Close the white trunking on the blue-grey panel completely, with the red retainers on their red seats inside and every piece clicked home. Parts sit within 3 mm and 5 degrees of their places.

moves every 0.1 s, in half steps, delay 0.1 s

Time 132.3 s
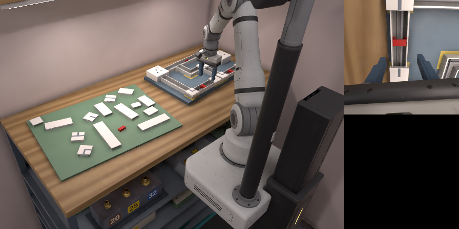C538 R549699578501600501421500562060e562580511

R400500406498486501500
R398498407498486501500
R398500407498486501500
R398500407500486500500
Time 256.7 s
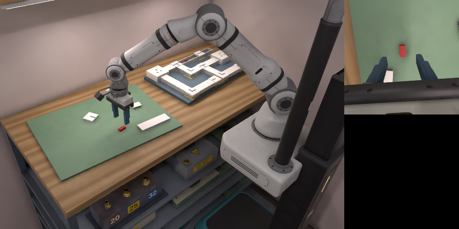C538 R455702497500600500427500568056e534596493

R498528501
R500530500
R500530500
R500526500
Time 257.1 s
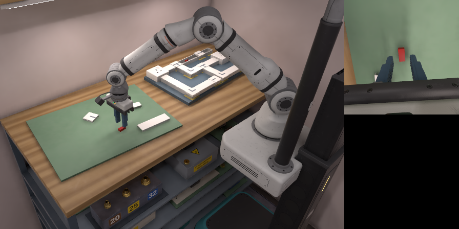C538 R455708497500600500427500568027e532598493

R500524500
R500518500
R500514500
R500506500
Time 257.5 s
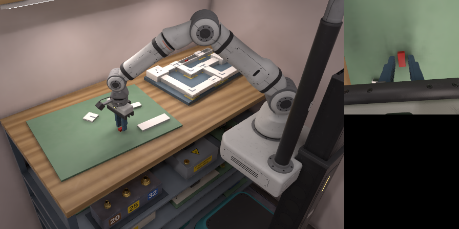C538 R455713497500600500427500568025e530600493

hold
hold
R500500500500500500475
hold
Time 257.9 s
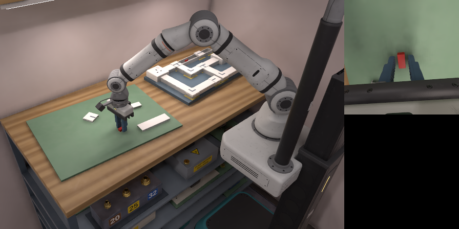C538 R455714497500600500427500568025e530601493

hold
hold
R500494500
R501466502500498500500
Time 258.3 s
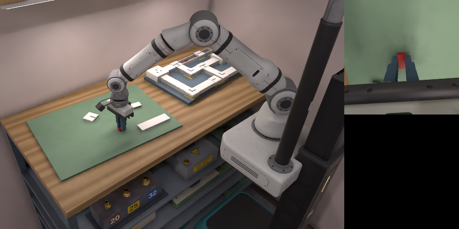C538 R455714497500600500427500568013e530601493

R507438510500494500500
R523424540500482500500
R540432577499472498500
R552456605499468498500
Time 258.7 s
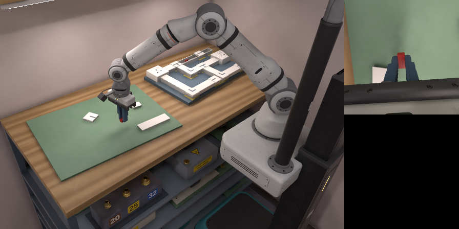C538 R458702502500600500421499561013e535595494

R560482616500466500500
R561496618500466500500
R562500620500466500500
R562500620502466499500
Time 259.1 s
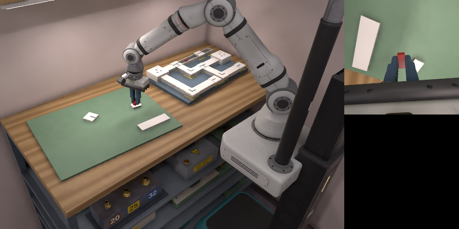C538 R470698526500600499409500541013e543588505

R564500619502464499500
R562498620500464500500
R562500620500466500500
R562500620500466500500
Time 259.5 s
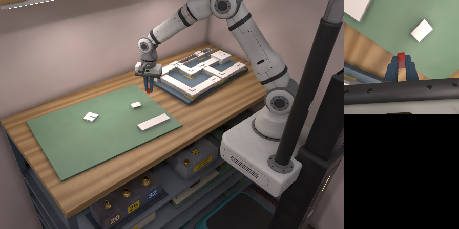C538 R483698550500600499401500517013e550586516

R561500618502466499500
R561500618502466499500
R562500620502466499500
R562500620500464500500
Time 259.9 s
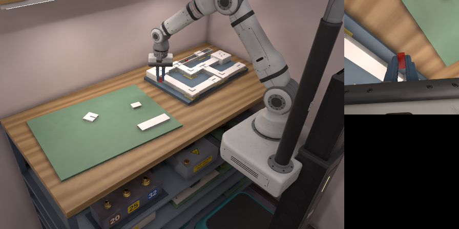C538 R495699574500600500400500493013e555587527

R562498620501464502500
R561500618501466502500
R561500618502466499500
R562500620502466499500
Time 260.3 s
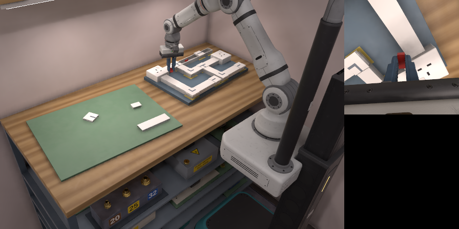C538 R508698599499600500405499469013e561590540

R562500620500466500500
R562500620500466500500
R560502616500466500500
R557504609503468501500
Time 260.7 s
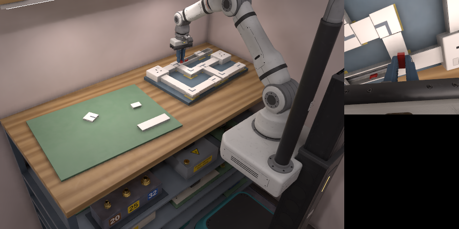C538 R521698623500600499415500447013e566597553

R552508598503472501500
R540510577502478499500
R527512554500484500500
R516508530500490500500
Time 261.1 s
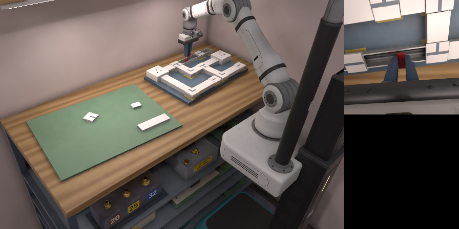C538 R530700642500600500426500432013e570608564

R508504516
R503502505502498499500
hold
R499498498
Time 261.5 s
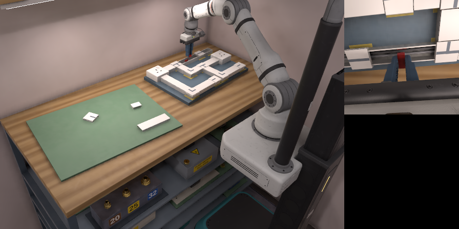C538 R532701645500600500429500430013e570611567

hold
hold
hold
R500512500
R502524499
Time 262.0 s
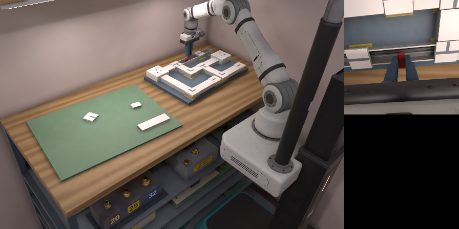C538 R532701645500600500429500430013e570611566

R502530499
R500526500
R499524498
R499524498
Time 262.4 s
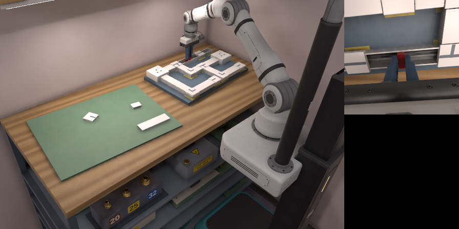C538 R532706645500600500429500430013e570613568

R500520500
R502516499
hold
hold
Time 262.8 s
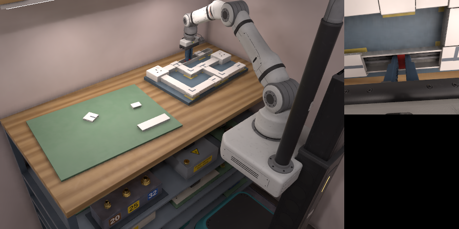C538 R532709645500600501429501430013e569614568

R500504500
R500494500
R502492499
hold
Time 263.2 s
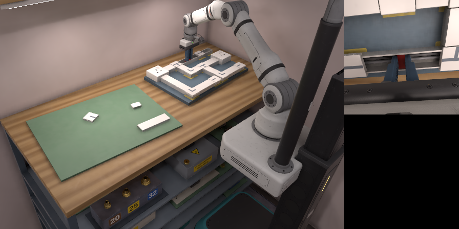C538 R532709645500600500429500430013e569614568

hold
R502492499498500501540
R502492499498500501540
R500492500500500500540
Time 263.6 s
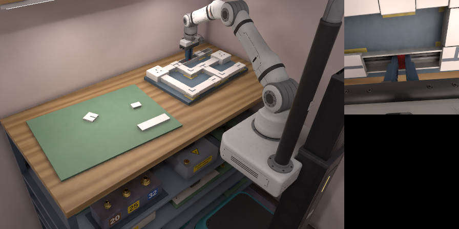C538 R532709645500600500429500430013e570614568

R502496499500500500540
R499502498499500498533
hold
hold
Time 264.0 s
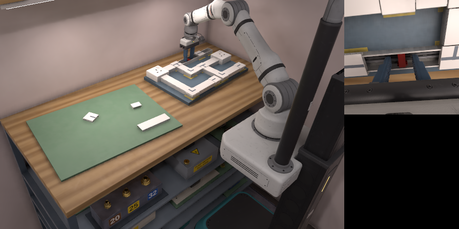C538 R532708645500600500429500430045e570613568

hold
hold
hold
R499484498
R495456493
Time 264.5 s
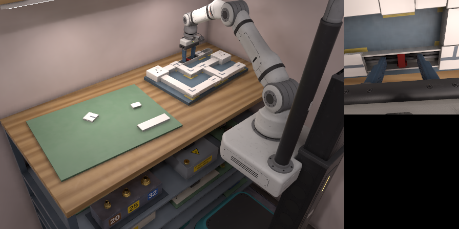C538 R532708645500600500429500430060e570614568

R474444469501496502500
R445460433500494500500
R421482406500492500500
R413494397500490500500
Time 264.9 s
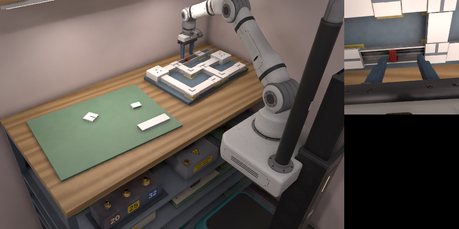C538 R527700638500600500430500428060e568607563

R413496397500490500500
R413498397500490500500
R412500396500492500500
R413498397498492501500
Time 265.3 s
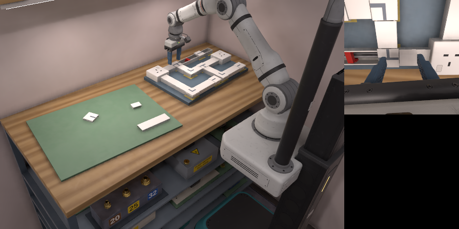C538 R509699617500600501435501424060e560600551

R415498396498490501500
R413500397498490501500
R413500397500490500500
R413500397500492500500
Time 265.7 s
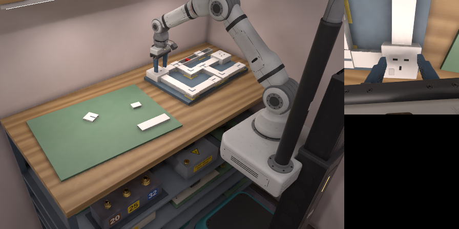C538 R491699596500600500441500420060e552598541

R413500397500492500500
R413500397498490501500
R413498397498490501500
R413500397500490500500
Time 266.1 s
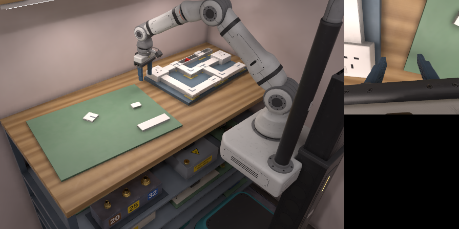C538 R473699575500600501446500416060e543599531

R413500397500490500500
R413500397500490500500
R413500397498492501500
R415500396498492501500
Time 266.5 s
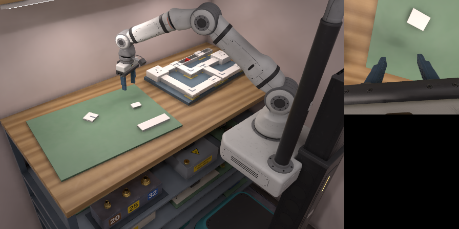C538 R455699554500600501452501412060e533604521

R415500396498490501500
R413500397500490500500
R415504401500492500500
R421508406500492500500
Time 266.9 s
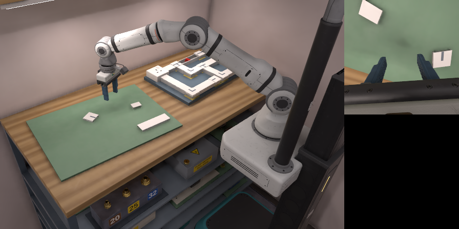C538 R437699533500600500457500410060e523615511

R433512420498492501500
R448514438498494501500
R467512462
R484506484501498502500
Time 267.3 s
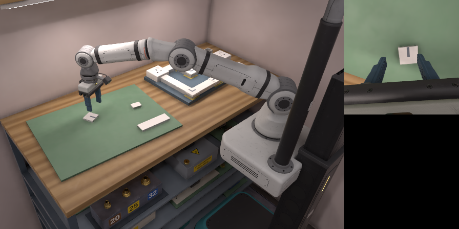C538 R423701516501600500462500407060e514633503

hold
hold
hold
hold
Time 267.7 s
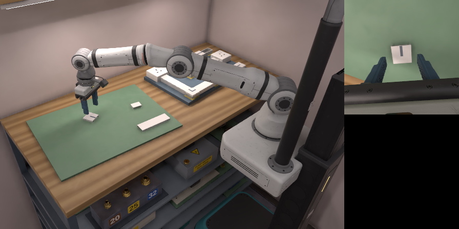C538 R421702514500600500463500407060e513637502

R498520501503500512500
R498542501507500522500
R503550501509500520500
R501546502506500513500
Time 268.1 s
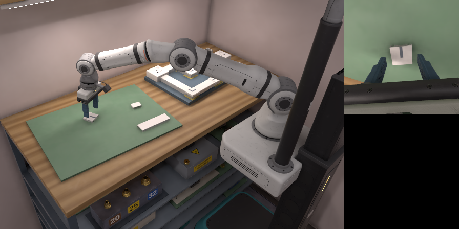C538 R421707515491600504463500407060e515629501

R498536501
R501524502
R500510500
R500504500
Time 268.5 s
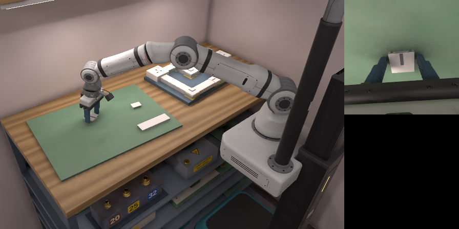C538 R421714515487599505463500407060e516627500

R500500500
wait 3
R500500500500500500478
hold
hold
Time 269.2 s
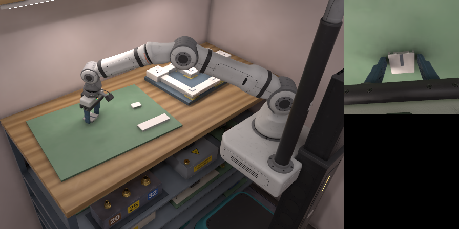C538 R421714515487599505463500407060e516627500

hold
hold
hold
R501482502500502500500
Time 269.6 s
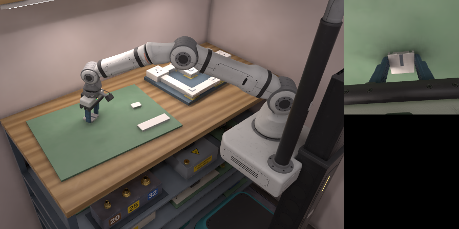C538 R421714515487599505463500407048e516627501

R504450502500504500500
R519426521500512500500
R546424553500524500500
R571444582500532500500
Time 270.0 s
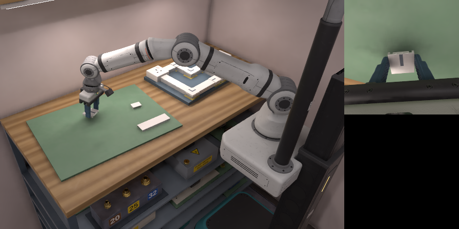C538 R422706516487599506459500409048e518622501

R586468598500536500500
R592490602500536500500
R593498604500536500500
R593500604499536498500
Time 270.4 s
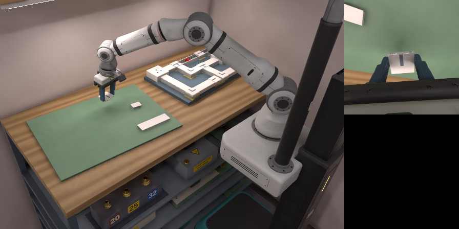C538 R438698535488599509439500421048e529606509

R593498604501536497500
R591500605501536497500
R591500605502536499500
R591500605500536500500
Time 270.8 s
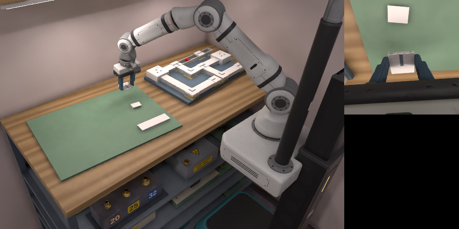C538 R457698556491599511421500439048e538598518

R592498602500536500500
R592498602502536499500
R593500604502536499500
R591500605502536499500
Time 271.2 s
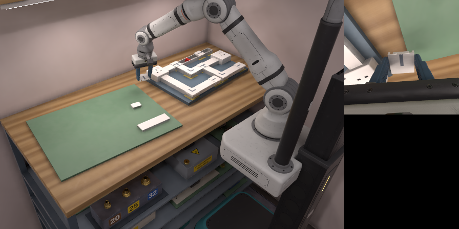C538 R476698577494599512408500461048e547594528

R591498605500536500500
R593498604500536500500
R593498604502536499500
R591500605502536499500
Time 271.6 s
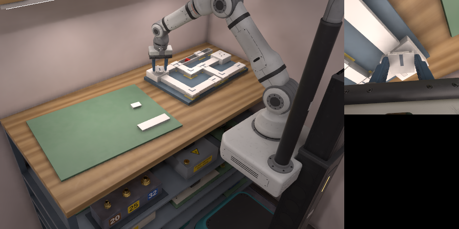C538 R494698599497599513401499486048e555593538

R590500603502536499500
R592500602500536500500
R592500602500536500500
R592500602500536500500
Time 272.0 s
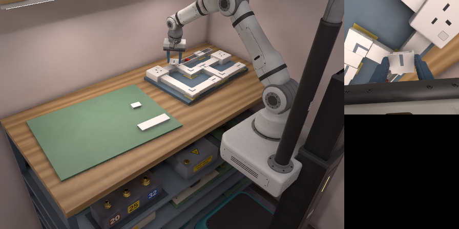C538 R513698620501599514401500511048e563595548

R591500605502536499500
R593500604502536499500
R592500602502536499500
R592500602500536500500
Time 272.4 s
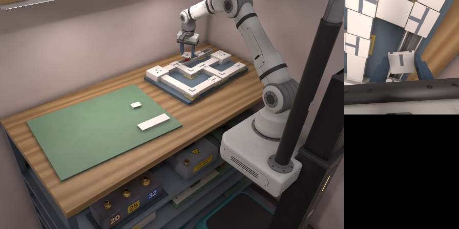C538 R532698641505599513407500536048e570602560

R590500603500534500500
R588502600502534499500
R581506590502532499500
R567510573502526499500
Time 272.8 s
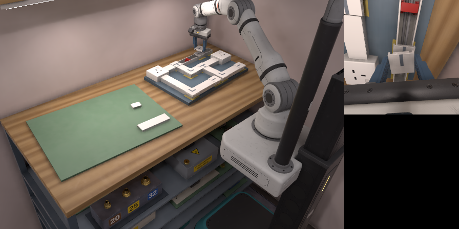C538 R550699662508599511419500558048e577615572

R550514555500520500500
R532512536502512499500
R516506520502508499500
R508502509
